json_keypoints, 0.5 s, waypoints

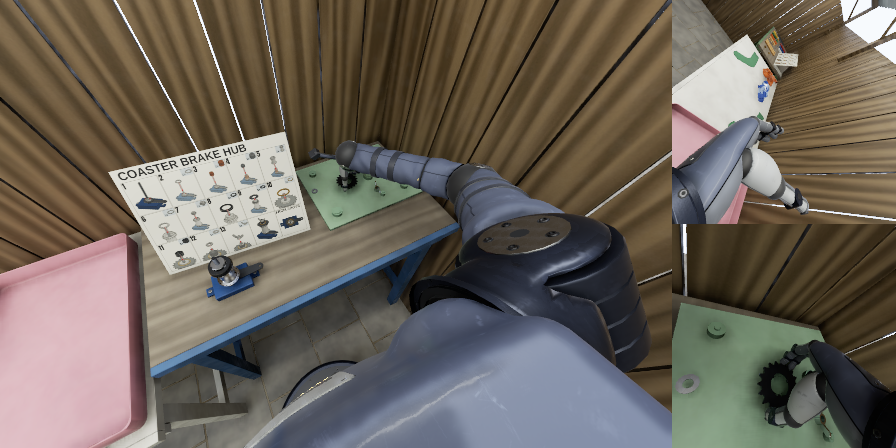R 602 -456 887, 0 -1 -100, 69 -73 1, 67, tips 15 5 124, 24 87 125, 6 87 125, -10 41 58, -21 40 53. L 477 443 1338, 100 1 7, -2 -92 40, 96, tips 15 12 123, 21 -106 124, 4 -106 125, -13 -107 122, -28 -104 102. Base. Head -36 55. Camera 109 -43 1519, 47 -34 -82, -59 -80 0
{"right": {"points": [601.4, -454.8, 1007.4, 572.1, -424.1, 887.0, 632.0, -487.5, 887.9], "thumb": [15.0, 5.1, 124.3], "index": [23.7, 87.2, 125.4], "middle": [5.9, 87.4, 125.3], "ring": [-9.8, 40.6, 58.2], "little": [-21.3, 39.7, 53.0]}, "left": {"points": [357.1, 442.5, 1330.1, 475.6, 390.2, 1361.5, 478.0, 496.6, 1315.3], "thumb": [15.0, 12.0, 123.1], "index": [21.1, -105.7, 124.2], "middle": [4.0, -106.2, 125.3], "ring": [-12.6, -106.9, 121.5], "little": [-28.2, -104.4, 102.2]}, "base": [0.0, 0.0, 0.000], "head": [-0.636, 0.953]}

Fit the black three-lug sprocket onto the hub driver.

{"right": {"points": [539.0, -398.8, 1046.8, 511.7, -375.7, 926.7, 566.8, -422.9, 927.0], "thumb": [16.1, 19.8, 124.2], "index": [23.0, 80.2, 125.4], "middle": [5.9, 80.4, 124.9], "ring": [-10.8, 42.4, 55.7], "little": [-21.6, 41.5, 50.8]}, "left": {"points": [356.7, 442.7, 1330.2, 475.2, 390.4, 1361.6, 477.6, 496.8, 1315.4]}, "base": [-0.1, 0.0, 0.000], "head": [-0.634, 0.954]}
